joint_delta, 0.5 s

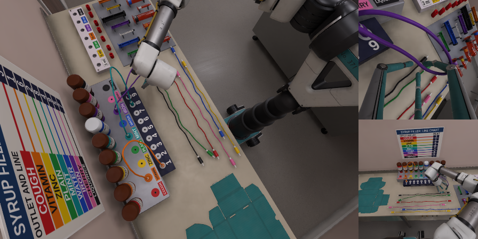R joints 85 57 -96 96 -119 101 12, 508 -427 53, -1 -53 -85, -89 -39 25, 31, tips 0 -22 200, 18 11 200, -19 11 200. Torso joints 392. Base. Camera 624 -16 784, -18 -20 -96, -88 48 7

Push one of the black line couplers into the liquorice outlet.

R508711581723450276605501t500500500i501501499m499500500 B500500500
